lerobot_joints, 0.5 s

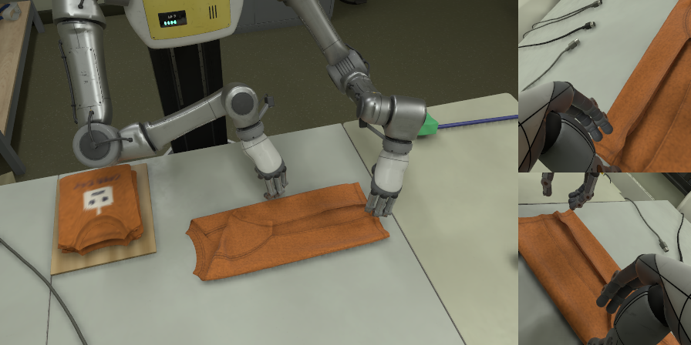R joints 46 17 -70 114 19 -94 71, 508 85 96, -8 -3 -100, 95 31 -8, 39, tips 14 23 134, 25 78 135, 7 79 136, -11 79 132. L joints 22 31 -9 103 44 -87 -9, 632 320 81, -10 5 -99, -83 54 11, 40, tips 14 -23 134, 25 -79 135, 6 -79 135, -11 -79 131. Torso joints 709. Base. Camera 1101 -144 905, -60 21 -77, 32 95 0
{"right_j1.pos": 46.0, "right_j2.pos": 16.8, "right_j3.pos": -69.5, "right_j4.pos": 114.1, "right_j5.pos": 18.8, "right_j6.pos": -94.5, "right_j7.pos": 70.9, "right_grip.pos": 38, "right_thumb_x.pos": 14.1, "right_thumb_y.pos": 23.2, "right_thumb_z.pos": 134.0, "right_index_x.pos": 24.7, "right_index_y.pos": 78.2, "right_index_z.pos": 135.2, "right_middle_x.pos": 6.9, "right_middle_y.pos": 78.8, "right_middle_z.pos": 135.5, "right_ring_x.pos": -11.1, "right_ring_y.pos": 78.9, "right_ring_z.pos": 131.7, "left_j1.pos": 22.4, "left_j2.pos": 31.2, "left_j3.pos": -8.6, "left_j4.pos": 102.7, "left_j5.pos": 43.6, "left_j6.pos": -86.5, "left_j7.pos": -9.1, "left_grip.pos": 38, "left_thumb_x.pos": 14.0, "left_thumb_y.pos": -22.7, "left_thumb_z.pos": 133.9, "left_index_x.pos": 24.8, "left_index_y.pos": -78.7, "left_index_z.pos": 135.3, "left_middle_x.pos": 6.2, "left_middle_y.pos": -78.5, "left_middle_z.pos": 135.3, "left_ring_x.pos": -11.3, "left_ring_y.pos": -79.3, "left_ring_z.pos": 131.4, "t1.pos": 708.7, "forward.pos": 0.0, "left.pos": 0.0, "turn_left.pos": 0.0}

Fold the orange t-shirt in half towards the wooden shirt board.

{"right_j1.pos": 50.6, "right_j2.pos": 15.3, "right_j3.pos": -72.0, "right_j4.pos": 109.6, "right_j5.pos": 23.6, "right_j6.pos": -82.2, "right_j7.pos": 59.7, "right_grip.pos": 37, "right_thumb_x.pos": 14.4, "right_thumb_y.pos": 23.2, "right_thumb_z.pos": 134.0, "right_index_x.pos": 24.7, "right_index_y.pos": 78.3, "right_index_z.pos": 135.2, "right_middle_x.pos": 6.8, "right_middle_y.pos": 78.8, "right_middle_z.pos": 135.5, "right_ring_x.pos": -11.1, "right_ring_y.pos": 79.0, "right_ring_z.pos": 131.7, "left_j1.pos": 26.4, "left_j2.pos": 33.9, "left_j3.pos": -9.1, "left_j4.pos": 95.8, "left_j5.pos": 56.6, "left_j6.pos": -84.2, "left_j7.pos": -27.7, "left_grip.pos": 38, "left_thumb_x.pos": 14.5, "left_thumb_y.pos": -22.5, "left_thumb_z.pos": 133.9, "left_index_x.pos": 24.8, "left_index_y.pos": -78.8, "left_index_z.pos": 135.3, "left_middle_x.pos": 6.2, "left_middle_y.pos": -78.6, "left_middle_z.pos": 135.3, "left_ring_x.pos": -11.2, "left_ring_y.pos": -79.3, "left_ring_z.pos": 131.4, "t1.pos": 708.2, "forward.pos": 0.0, "left.pos": 0.0, "turn_left.pos": 0.0}
